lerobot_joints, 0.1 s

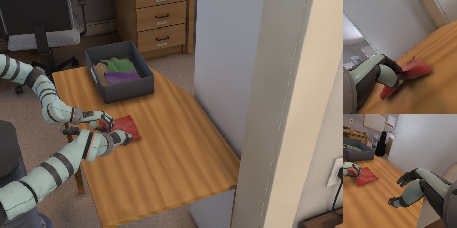R joints 14 94 1 117 117 -45 30, 481 -301 982, 4 45 -89, 95 25 17, 44, tips 12 11 105, 18 67 105, 3 68 105. L joints 56 24 -67 110 14 -98 118, 515 -40 822, 48 -21 -85, -87 0 -49, 1, tips 14 -35 101, 17 -48 103, 4 -51 104. Torso joints 184. Base. Camera 282 -1249 1877, 29 72 -63, 93 -37 0
{"right_j1.pos": 13.6, "right_j2.pos": 93.8, "right_j3.pos": 1.2, "right_j4.pos": 117.3, "right_j5.pos": 117.3, "right_j6.pos": -45.4, "right_j7.pos": 29.6, "right_grip.pos": 54, "right_thumb_x.pos": 12.1, "right_thumb_y.pos": 11.2, "right_thumb_z.pos": 104.6, "right_index_x.pos": 18.2, "right_index_y.pos": 67.4, "right_index_z.pos": 105.1, "right_middle_x.pos": 3.1, "right_middle_y.pos": 67.8, "right_middle_z.pos": 105.4, "left_j1.pos": 55.9, "left_j2.pos": 24.1, "left_j3.pos": -66.7, "left_j4.pos": 109.8, "left_j5.pos": 13.8, "left_j6.pos": -97.5, "left_j7.pos": 117.8, "left_grip.pos": 2, "left_thumb_x.pos": 13.5, "left_thumb_y.pos": -35.5, "left_thumb_z.pos": 101.2, "left_index_x.pos": 17.1, "left_index_y.pos": -47.9, "left_index_z.pos": 103.1, "left_middle_x.pos": 4.0, "left_middle_y.pos": -50.8, "left_middle_z.pos": 103.6, "t1.pos": 184.5, "forward.pos": 0.0, "left.pos": 0.0, "turn_left.pos": 0.0}

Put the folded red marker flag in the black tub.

{"right_j1.pos": 13.6, "right_j2.pos": 93.8, "right_j3.pos": 1.2, "right_j4.pos": 117.3, "right_j5.pos": 117.3, "right_j6.pos": -45.4, "right_j7.pos": 29.6, "right_grip.pos": 54, "right_thumb_x.pos": 12.3, "right_thumb_y.pos": 11.6, "right_thumb_z.pos": 104.5, "right_index_x.pos": 18.1, "right_index_y.pos": 66.8, "right_index_z.pos": 105.2, "right_middle_x.pos": 3.1, "right_middle_y.pos": 67.1, "right_middle_z.pos": 105.4, "left_j1.pos": 55.7, "left_j2.pos": 24.0, "left_j3.pos": -66.6, "left_j4.pos": 110.2, "left_j5.pos": 13.8, "left_j6.pos": -97.9, "left_j7.pos": 117.8, "left_grip.pos": 0, "left_thumb_x.pos": 14.5, "left_thumb_y.pos": -45.5, "left_thumb_z.pos": 98.2, "left_index_x.pos": 17.1, "left_index_y.pos": -39.9, "left_index_z.pos": 101.1, "left_middle_x.pos": 4.0, "left_middle_y.pos": -46.8, "left_middle_z.pos": 102.7, "t1.pos": 184.5, "forward.pos": 0.0, "left.pos": 0.0, "turn_left.pos": 0.0}
